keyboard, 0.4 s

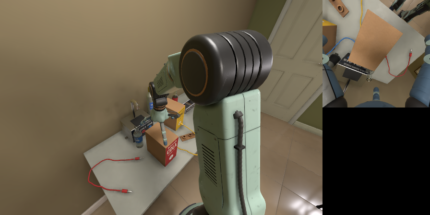R -8 515 465, 1 100 0, -70 0 -71, 142, tips 0 -107 129, 93 54 131, -93 54 131. Base. Head -38 38. Camera 771, 0 62 79, 100 0 0

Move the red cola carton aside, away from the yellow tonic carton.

> a4 f47 s1 thumb 0 8 6 index -7 -3 4 middle 7 -3 5
